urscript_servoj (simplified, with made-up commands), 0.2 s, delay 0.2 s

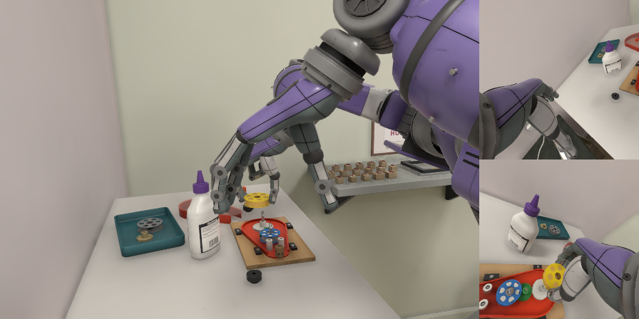R joints 145 36 -101 127 -108 96 -68, 472 -96 982, 1 -1 -100, 92 -39 1, 49, tips 15 12 124, 23 77 125, 6 77 125, -11 43 56. L joints -43 105 112 117 91 -89 32, 458 285 1108, 0 0 -100, -98 20 0, 96, tips 15 12 123, 21 -106 124, 4 -106 125, -13 -107 122. Torso joints 348. Base. Camera 491 721 1261, 1 -97 -23, -100 0 -5
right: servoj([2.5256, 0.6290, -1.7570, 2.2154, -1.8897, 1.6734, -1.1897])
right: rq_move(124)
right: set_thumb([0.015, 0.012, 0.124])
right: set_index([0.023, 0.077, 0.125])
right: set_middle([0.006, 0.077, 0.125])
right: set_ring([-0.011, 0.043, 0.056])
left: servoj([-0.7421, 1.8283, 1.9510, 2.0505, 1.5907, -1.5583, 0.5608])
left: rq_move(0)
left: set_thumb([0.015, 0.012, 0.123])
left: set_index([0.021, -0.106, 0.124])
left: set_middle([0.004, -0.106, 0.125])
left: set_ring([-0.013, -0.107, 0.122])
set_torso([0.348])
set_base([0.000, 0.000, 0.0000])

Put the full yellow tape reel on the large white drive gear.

right: servoj([2.5086, 0.6180, -1.7526, 2.2510, -1.8974, 1.6570, -1.1813])
right: rq_move(163)
right: set_thumb([0.016, 0.028, 0.123])
right: set_index([0.023, 0.070, 0.125])
right: set_middle([0.006, 0.068, 0.123])
left: servoj([-0.7423, 1.8274, 1.9510, 2.0507, 1.5908, -1.5575, 0.5604])
